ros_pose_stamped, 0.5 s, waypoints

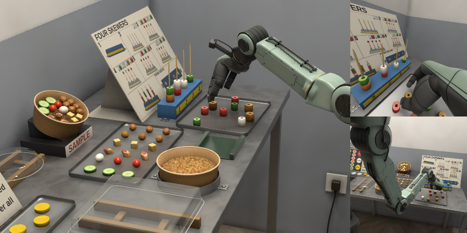R 722 40 61, 29 31 -91, 75 -67 0, 18, tips 20 30 148, 21 83 150, 8 52 89, -13 48 79. Base. Camera -542 1154 672, 73 -56 -38, -62 -79 -2
pose: {position: {x: 0.7216, y: 0.0396, z: 0.0612}, orientation: {x: -0.891, y: -0.399, z: -0.199, w: 0.087}}
gripper: {position: 0.0182}
thumb: {thumb_x: 0.0198, thumb_y: 0.0300, thumb_z: 0.1482}
index: {index_x: 0.0205, index_y: 0.0828, index_z: 0.1499}
middle: {middle_x: 0.0080, middle_y: 0.0519, middle_z: 0.0887}
ring: {ring_x: -0.0134, ring_y: 0.0484, ring_z: 0.0795}
base: {forward: 0.0000, left: 0.0000, turn_left: 0.000}

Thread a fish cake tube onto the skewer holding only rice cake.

pose: {position: {x: 0.7147, y: 0.0359, z: 0.0561}, orientation: {x: -0.886, y: -0.409, z: -0.198, w: 0.090}}
gripper: {position: 0.0178}
thumb: {thumb_x: 0.0197, thumb_y: 0.0302, thumb_z: 0.1482}
index: {index_x: 0.0200, index_y: 0.0826, index_z: 0.1492}
middle: {middle_x: 0.0078, middle_y: 0.0518, middle_z: 0.0888}
ring: {ring_x: -0.0134, ring_y: 0.0483, ring_z: 0.0794}
base: {forward: -0.0001, left: 0.0000, turn_left: 0.000}
